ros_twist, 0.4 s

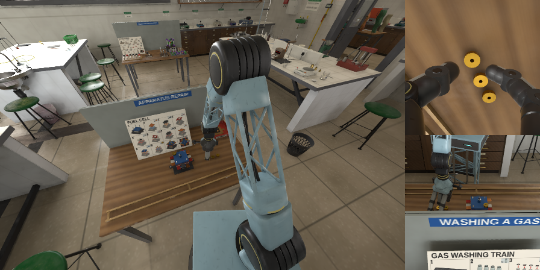R 584 145 840, 0 0 -100, 99 -12 0, 34, tips 0 -29 176, 30 124 157, 0 27 178, -30 125 157. Camera 20 201 1644, 69 -2 -73, -3 -100 0

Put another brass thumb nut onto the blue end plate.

twist: {linear: {x: 0.000, y: -0.001, z: -0.008}, angular: {x: 0.00, y: 0.00, z: 0.01}}
gripper: {position: 0.034}
thumb: {thumb_x: 0.000, thumb_y: 0.000, thumb_z: 0.000}
index: {index_x: 0.000, index_y: 0.000, index_z: 0.000}
middle: {middle_x: 0.000, middle_y: 0.000, middle_z: 0.000}
ring: {ring_x: 0.000, ring_y: 0.000, ring_z: 0.000}
